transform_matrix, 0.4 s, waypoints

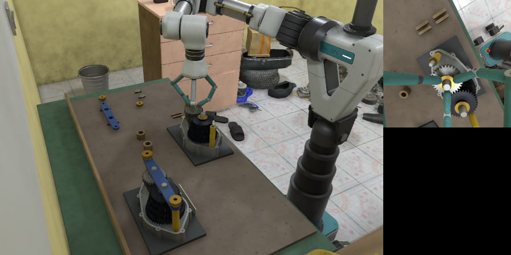R 413 -249 958, 0 0 -100, -44 90 0, 25, tips 0 -18 166, 17 10 167, -17 10 167. Base. Camera 912 560 1563, -42 -70 -57, -86 51 1
matrix: -0.899 -0.438 -0.001 0.413 -0.438 0.899 0.001 -0.249 0.001 0.001 -1.000 0.958; gripper: 0.025; thumb: 0.000 -0.018 0.166; index: 0.017 0.010 0.167; middle: -0.017 0.010 0.167
base: 0.000 0.000 0.000

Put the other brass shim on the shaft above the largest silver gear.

matrix: -0.905 -0.426 -0.001 0.414 -0.426 0.905 -0.003 -0.249 0.002 -0.002 -1.000 0.958; gripper: 0.021
